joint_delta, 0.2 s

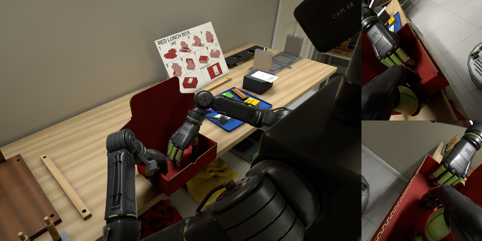R joints 40 20 -40 89 70 -84 -49, 450 -39 817, -2 1 -100, -4 100 1, 60, tips 14 9 124, 20 84 125, 3 84 125, -13 84 122, -28 87 109. L joints 35 25 -33 98 65 -91 -45, 442 105 827, 0 9 -100, -6 99 9, 3, tips 15 -39 123, 23 -56 123, 4 -58 123, -12 -59 120, -27 -59 109. Torso joints 402. Base. Camera -58 435 1482, 61 -54 -58, -68 -73 -3

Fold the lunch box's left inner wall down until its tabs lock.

R515498504500508484513498t500502500i501500500m501501501r500500500 L507495493481500498490497t505466481i497515493m500506497r500500500l500500500 B500500500
